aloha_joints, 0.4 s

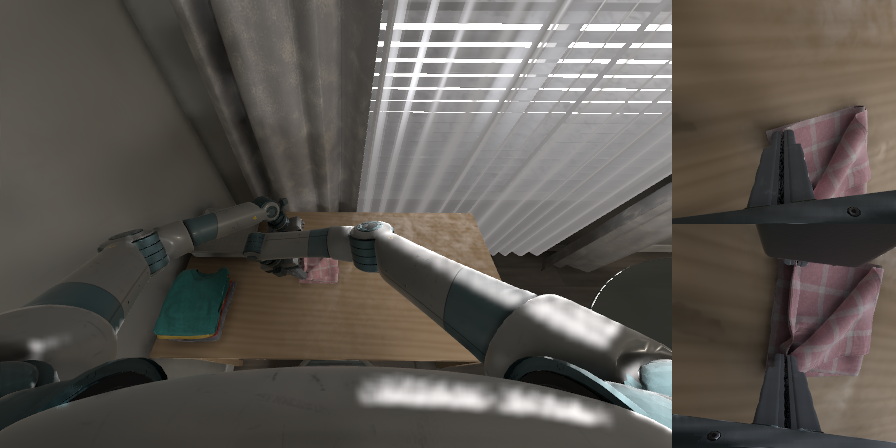R joints 52 -17 -101 58 53 -95 85, 461 127 785, 4 -39 -92, -2 -92 39, 2. L joints 49 33 -79 79 -102 57 40, 584 129 785, -4 -39 -92, 1 -92 39, 2. Torso joints 877. Base. Head 0 54. Camera 129 3 1592, 58 0 -82, 0 -100 0
[0.848, 0.569, -1.377, 1.375, -1.788, 1.003, 0.690, 0.01, 0.909, -0.291, -1.765, 1.013, 0.921, -1.663, 1.479, 0.02, 0.877, 0.000, 0.000, 0.000, -0.002, 0.951]

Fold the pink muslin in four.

[0.845, 0.574, -1.375, 1.373, -1.790, 0.994, 0.681, 0.13, 0.905, -0.295, -1.762, 1.018, 0.918, -1.660, 1.485, 0.07, 0.877, 0.000, 0.000, 0.000, -0.003, 0.951]
